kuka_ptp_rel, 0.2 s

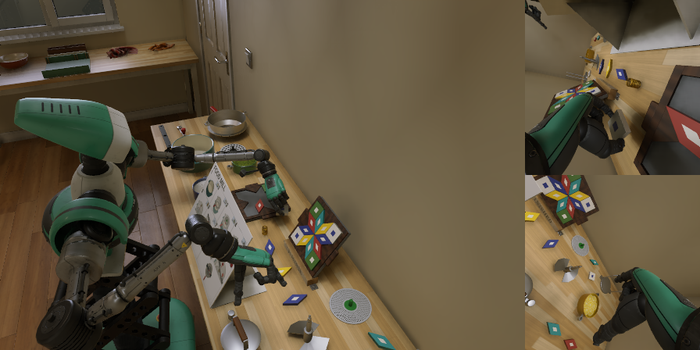R joints 52 92 -16 112 76 -79 -4, 470 -468 320, 13 -44 -89, 96 26 1, 72, tips 15 -12 123, 15 106 124, 6 43 74, -10 40 66, -21 39 60. L joints 64 25 -43 66 84 -69 -91, 650 96 64, 46 -13 -88, 20 98 -4, 28, tips 15 -17 125, 16 -76 125, 6 -44 63, -10 -41 57, -22 -41 51. Torso joints 235. Base. Camera 382 -1036 1073, 14 80 -59, 98 -18 -2

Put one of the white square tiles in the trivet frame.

R: PTP_REL {A1 -0.01, A2 -0.05, A3 0.00, A4 -0.07, A5 -0.03, A6 0.00, A7 -0.05}
R: GRIP(71.5)
L: PTP_REL {A1 -2.52, A2 4.60, A3 1.30, A4 4.68, A5 -1.56, A6 3.29, A7 6.53}
L: GRIP(13.2)
L: SET_middle({middle_x 0.0, middle_y -1.0, middle_z -0.6})
L: SET_ring({ring_x -0.9, ring_y -0.8, ring_z -0.6})
L: SET_little({little_x -0.3, little_y -1.0, little_z -0.6})
